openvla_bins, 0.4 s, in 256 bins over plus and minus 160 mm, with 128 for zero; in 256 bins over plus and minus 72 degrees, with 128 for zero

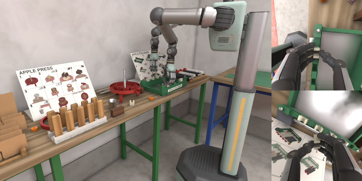R 162 -185 1577, 2 94 34, -20 34 -92, 9, tips 0 -13 144, 23 10 146, 0 13 146, -23 10 146. L 241 -59 1365, -11 98 19, -71 -21 67, 13, tips 0 15 145, 23 -13 146, 0 -15 147, -23 -11 146. Base. Camera 499, -1 -94 -34

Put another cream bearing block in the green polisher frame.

128 128 128 128 128 128 0 128 128 128 128 128 128 128 128 128 128 128 128 121 119 119 127 114 124 72 128 138 128 128 117 129 128 119 128 128 113 129 128 128 128
